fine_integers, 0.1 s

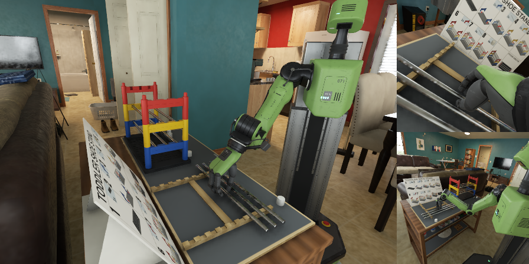R 583 -340 33, -6 5 -100, 76 -65 -7, 17, tips 15 31 125, 24 63 125, 6 63 125, -10 40 67. Base. Camera 1155 -227 441, -88 -32 -34, -35 94 3
58298,-33970,3282,-27900,-12895,478,1746,1531,3068,12479,2357,6326,12531,635,6301,12505,-1001,4028,6651,0,0,0

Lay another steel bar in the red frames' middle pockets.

58285,-33969,3275,-27919,-12887,500,1447,1530,3470,12480,2257,6036,12534,534,6005,12504,-953,4027,6638,14,0,-5
